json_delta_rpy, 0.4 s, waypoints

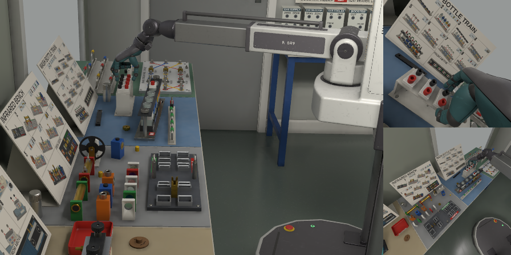R 890 4 122, 0 -1 -100, 96 29 -1, 50, tips 15 15 122, 24 80 123, 7 80 123, -8 32 78, -18 33 70. Base. Camera 61 2127 849, 23 -90 -38, -96 -26 3

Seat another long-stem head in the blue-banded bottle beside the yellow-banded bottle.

{"arm": {"position": {"x": -0.2, "y": 0.5, "z": -0.1}, "grip": 0.49, "thumb": {"thumb_x": 0.0, "thumb_y": 5.0, "thumb_z": -1.0}, "index": {"index_x": 0.0, "index_y": 1.0, "index_z": -1.0}, "middle": {"middle_x": 0.0, "middle_y": -5.0, "middle_z": 0.0}, "ring": {"ring_x": 0.0, "ring_y": -0.1, "ring_z": -0.4}, "little": {"little_x": 0.3, "little_y": 0.1, "little_z": 0.3}}, "base": {"forward": -0.1, "left": -0.1, "turn_left": 0.0}}
